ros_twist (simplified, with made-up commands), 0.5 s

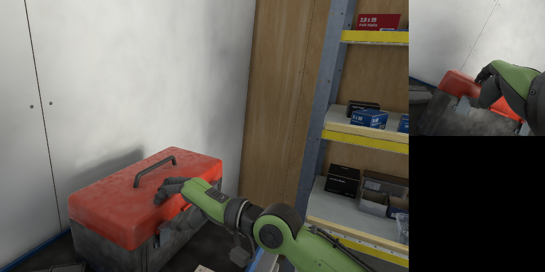R 611 -95 152, 74 9 -66, 67 -8 74, 45, tips 14 22 124, 21 80 125, 4 83 125, -13 82 122. Camera 304 267 489, 50 -80 -33, -84 -55 4

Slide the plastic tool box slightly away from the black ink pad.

twist: {linear: {x: -0.003, y: -0.034, z: 0.079}, angular: {x: -0.25, y: 0.12, z: 0.06}}
gripper: {position: 0.029}
thumb: {thumb_x: -0.001, thumb_y: 0.008, thumb_z: 0.000}
index: {index_x: 0.000, index_y: -0.012, index_z: 0.001}
middle: {middle_x: -0.001, middle_y: -0.011, middle_z: -0.001}
ring: {ring_x: 0.000, ring_y: -0.008, ring_z: 0.000}
